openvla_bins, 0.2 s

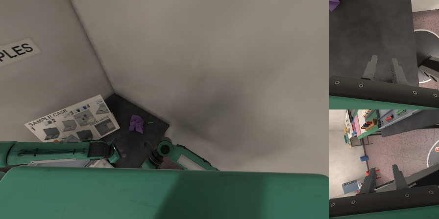R -122 332 508, -60 80 2, 24 15 96, 36. L -265 277 707, 26 41 87, 62 62 -48, 30. Base. Camera 820, 0 -60 -80

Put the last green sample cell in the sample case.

128 128 128 128 128 128 84 147 97 149 130 140 139 70 128 128 128
